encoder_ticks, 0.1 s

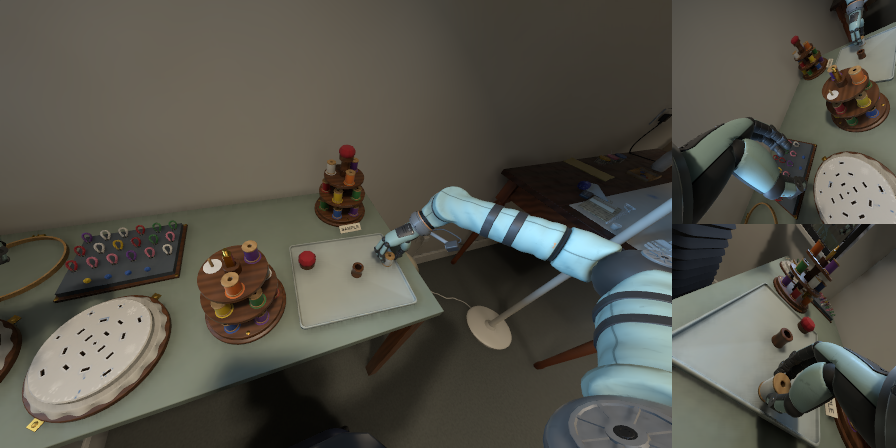R joints 45 81 -41 96 135 -68 -45, 496 -329 32, 0 0 -100, 26 97 0, 20, tips 13 23 104, 20 56 105, 5 56 105. L joints 75 108 -43 122 129 -67 23, 466 294 272, 0 -1 -100, -82 57 0, 39, tips 12 -13 104, 20 -65 105, 5 -65 105. Torso joints 147. Base. Head -20 31. Camera 212 -31 518, 64 -29 -71, -33 -94 9
2561,2974,1581,3141,3579,1279,1533,20,13,23,104,20,56,105,5,56,105,2902,3281,1560,3436,3519,1282,2315,39,12,-13,104,20,-65,105,5,-65,105,147,0,0,2048,1823,2404

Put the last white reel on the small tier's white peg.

2575,2977,1580,3153,3579,1272,1551,5,14,39,100,19,47,103,5,48,102,2902,3282,1560,3436,3519,1282,2314,39,13,-14,104,20,-66,105,5,-65,105,147,0,0,2048,1823,2404
